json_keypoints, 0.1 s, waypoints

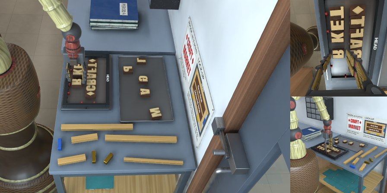R 397 -1 64, 0 0 -100, 100 2 0, 57. Base. Camera 573 -1047 1197, 10 63 -77, 99 -5 9
{"arm": {"points": [397.2, -1.1, 184.4, 358.7, -2.2, 64.4, 435.7, -0.5, 64.4]}, "base": [0.0, 0.0, 0.000]}

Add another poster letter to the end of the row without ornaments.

{"arm": {"points": [429.9, -6.8, 210.5, 391.6, -7.6, 90.4, 468.6, -6.0, 90.6]}, "base": [0.1, 0.3, 0.000]}
